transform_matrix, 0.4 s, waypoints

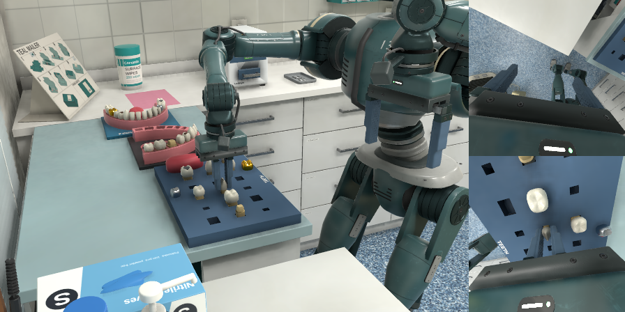R 488 -77 48, 0 0 -100, 98 -21 0, 15. L 391 329 251, 0 0 -100, 0 -100 0, 110. Base. Camera 953 765 530, -47 -79 -40, -85 52 -3
right matrix: 0.209 0.978 0.000 0.488 0.978 -0.209 0.001 -0.077 0.001 0.000 -1.000 0.048; gripper: 0.015
left matrix: 1.000 0.001 0.000 0.391 0.001 -1.000 -0.001 0.329 0.000 0.001 -1.000 0.251; gripper: 0.110
base: 0.000 0.000 0.000

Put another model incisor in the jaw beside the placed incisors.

right matrix: 0.209 0.978 0.001 0.486 0.978 -0.209 0.001 -0.084 0.001 0.000 -1.000 0.120; gripper: 0.000
